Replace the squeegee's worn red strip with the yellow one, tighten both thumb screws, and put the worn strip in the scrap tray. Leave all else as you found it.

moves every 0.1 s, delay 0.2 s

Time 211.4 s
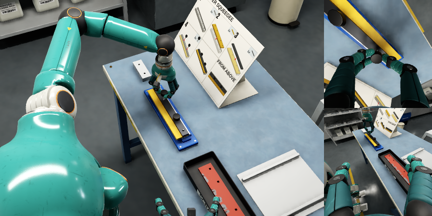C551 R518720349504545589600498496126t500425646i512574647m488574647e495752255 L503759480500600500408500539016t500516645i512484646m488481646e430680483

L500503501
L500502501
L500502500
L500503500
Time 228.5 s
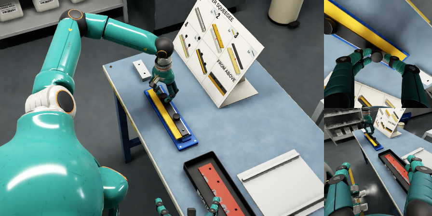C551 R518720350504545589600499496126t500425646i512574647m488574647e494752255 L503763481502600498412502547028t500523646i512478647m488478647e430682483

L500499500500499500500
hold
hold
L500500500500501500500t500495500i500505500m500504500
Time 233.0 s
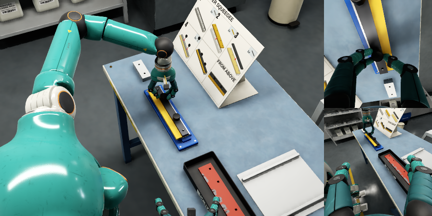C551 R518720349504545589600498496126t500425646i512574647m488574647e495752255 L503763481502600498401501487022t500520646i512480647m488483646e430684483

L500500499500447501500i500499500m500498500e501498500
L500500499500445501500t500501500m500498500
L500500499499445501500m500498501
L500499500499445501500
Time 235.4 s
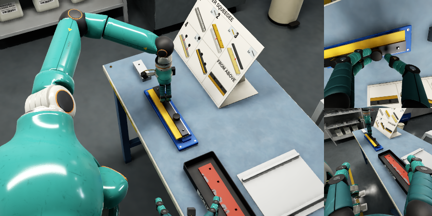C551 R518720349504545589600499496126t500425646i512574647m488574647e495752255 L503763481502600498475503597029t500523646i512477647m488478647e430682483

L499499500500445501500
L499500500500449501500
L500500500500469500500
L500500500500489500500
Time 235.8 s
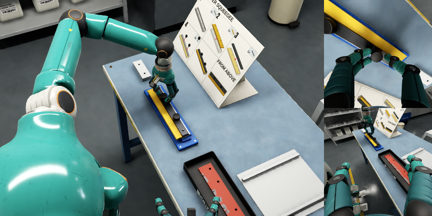C551 R518720349504545589600498496126t500425646i512574647m488574647e495752256 L503763481501600498408502539029t500523646i512477647m488478647e431682483

L500500500
hold
Lt500496500i500505500m500504500
L500500500500501500500t500495500m500505500
L500500500500502500500t500495500i500506500m500505500
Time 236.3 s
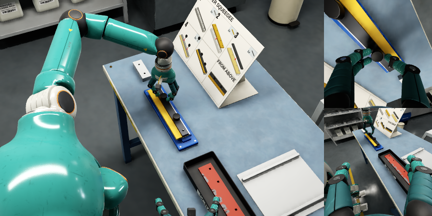C551 R518720350504545589600499496126t500425646i512574647m488574647e495752255 L503763481502600498405502530028t500523646i512477647m488478647e431682483

L500500500500504500500t500495500i500501500m500505500
L500500500500505500500t500500499m500505500
L500500500500509500500t500498499i500503499m500501500
L500501500500517500500t500494498i500507498m500503499
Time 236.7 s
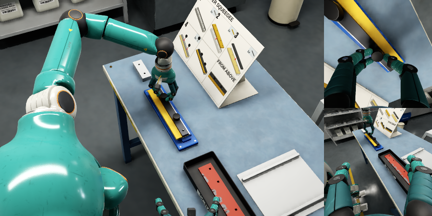C551 R518720350504545589600498496126t500425646i512574647m488574647e495752256 L503763481502600498406502535021t500519646i512480647m488483647e431682483

L500501500500534500500t500490497i500509497m500505498
L500500500500549499500
L500500500500556499500
L500500500501558499500i500509497m500506497
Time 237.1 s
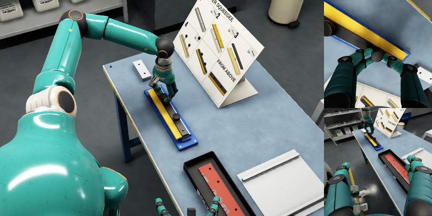C551 R518720350504545589600499496126t500425646i512574647m488574647e495752255 L503763481502600498433503575019t500518645i512480647m488484647e431683483

L499500500501558499500t500491497i500510497m500507497
L499500500500558500500t500490496i500511496m500508497
L499500500501558500500t500489496
L499500500501558499500
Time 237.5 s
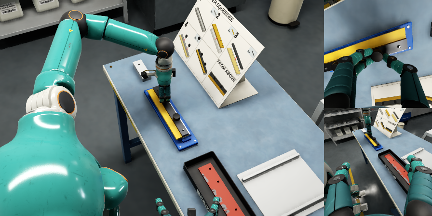C551 R518720349504545589600499496126t500425646i512574647m488574647e495752255 L504763481502600497516502599018t500518645i512481647m488484646e431683483

L498500501501558499500i500511497
L498500501501557499500
L498500501501558500500
L499500502501558500500
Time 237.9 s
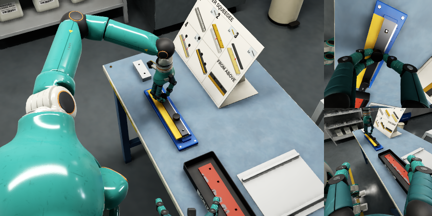C551 R518720349504545589600499496126t500425646i512574647m488574647e495752255 L504763480502600498580500560018t500518645i512481647m488484646e431684483

L499500502501557499500
L498500503501558499500
L499500503501558499500e499497500
L499500503500557499500
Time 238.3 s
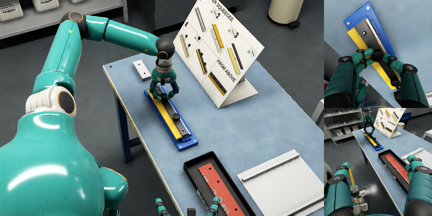C551 R518720349504545589600498496126t500425646i512574647m488574647e495752256 L503763480501600498594498466018t500518646i512481647m488485646e431684483

L500500503500558499500
L500500503501558499500
L500500503501558498500
L501500503501558498500
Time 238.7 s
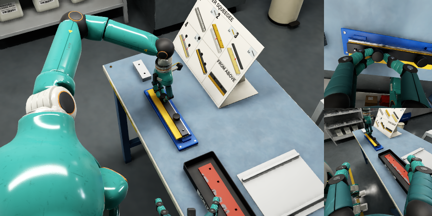C551 R518720349504545589600498496126t500425646i512574647m488574647e495753256 L503763480501600497544497410018t500519646i512482647m488485646e430684483

L501500502501558499500
L501500502500558499500
L501500502500558499500
L501500501501558499500
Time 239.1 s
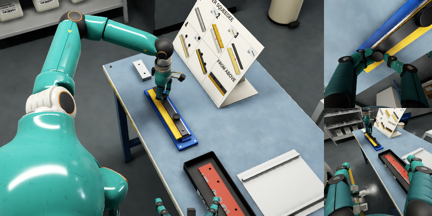C551 R518720349504545589600498496126t500425646i512574647m488574647e495753256 L503763480501600498449499414018t500519646i512482647m488485646e430684483

L501500501501558499500
L501500501500554499500e500498500
L501500500500533499500
L500500500500511500500
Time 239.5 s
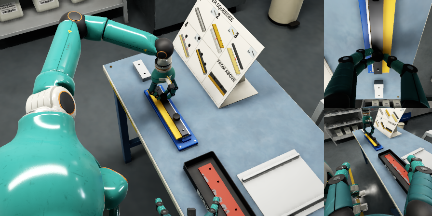C551 R518720350504545589600498496126t500425646i512574647m488574647e495753256 L503763481502600498401501483018t500519646i512482647m488485646e430684483

L500500500
hold
Lt500491497i500507498m500504499
L500500500500499500500t500497499i500502499m500501499
L500500500500498500500t500501500i500499500m500499500
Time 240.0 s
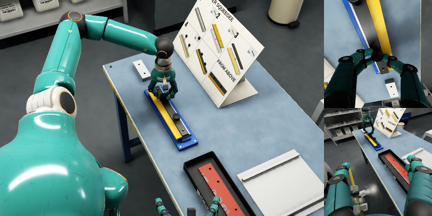C551 R518720350504545589600498496126t500425646i512574647m488574647e496753256 L503763481501600498400501493018t500519646i512481647m488485646e430684483

L500500500500496500500t500502500i500498500m500498500
L500500500500491500500t500503500i500497500m500497500
L500500499500473500500t500504500i500496500m500496500
L500500499500455500500i500498500m500497500
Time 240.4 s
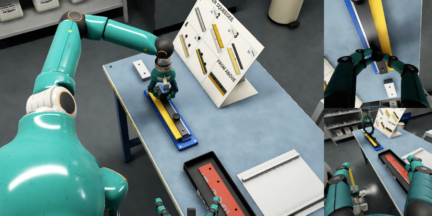C551 R518720350504545589600498496126t500425646i512574647m488574647e496753256 L503763481501600498401501485023t500521646i512479647m488483646e430684483

L500500500500447501500t500501500m500497500
L500500500499445501500
L500500499499445501500i500501499m500498500
L500500499500446501500
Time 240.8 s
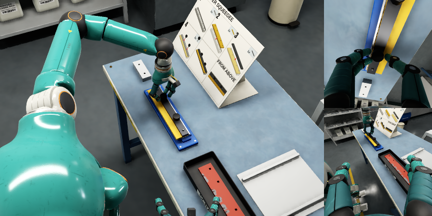C551 R518720349504545589600498496126t500425646i512574647m488574647e496753256 L503763480501600498438499421028t500524646i512477647m488479646e430684483

L501500500500446501500
L501500500500445500500
L500500500500445500500e501495499
Re498499499 L500500500499445501500
